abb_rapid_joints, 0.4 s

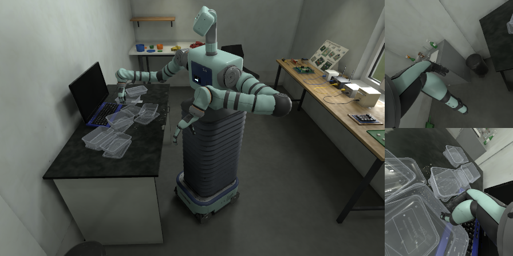R joints 9 48 21 80 100 -108 -25, 388 -535 101, -15 -14 -98, 73 66 -20, 0, tips 14 32 104, 19 41 105, 4 41 105. L joints 38 91 -26 134 89 -84 83, 419 300 303, 0 0 -100, -100 0 0, 81, tips 13 10 103, 18 -89 104, 3 -90 105. Torso joints 280. Base. Camera 842 925 881, -49 -66 -57, -80 60 0
T_ROB_R: MoveAbsJ [9.3,48.1,21.4,79.7,99.8,-108.5,-25.0], vmax, fine, tool0;
T_ROB_R: g_MoveTo 0.0;
T_ROB_R: Set_thumb [13.6,32.1,104.0];
T_ROB_R: Set_index [19.0,41.2,104.9];
T_ROB_R: Set_middle [4.2,41.1,105.0];
T_ROB_L: MoveAbsJ [38.0,90.6,-25.9,133.7,89.1,-83.8,83.3], vmax, fine, tool0;
T_ROB_L: g_MoveTo 80.6;
T_ROB_L: Set_thumb [12.7,10.3,103.3];
T_ROB_L: Set_index [17.8,-89.0,104.3];
T_ROB_L: Set_middle [3.4,-89.5,105.2];
Set_torso [280.0];
Set_base [0.0,0.0,0.0];

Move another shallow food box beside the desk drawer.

T_ROB_R: MoveAbsJ [9.2,48.6,21.3,80.0,100.5,-108.8,-24.4], vmax, fine, tool0;
T_ROB_R: g_MoveTo 0.5;
T_ROB_R: Set_thumb [14.8,48.5,97.4];
T_ROB_R: Set_index [16.9,32.3,100.8];
T_ROB_R: Set_middle [3.8,36.3,102.2];
T_ROB_L: Set_thumb [12.7,10.2,103.3];
T_ROB_L: Set_middle [3.4,-89.5,105.3];
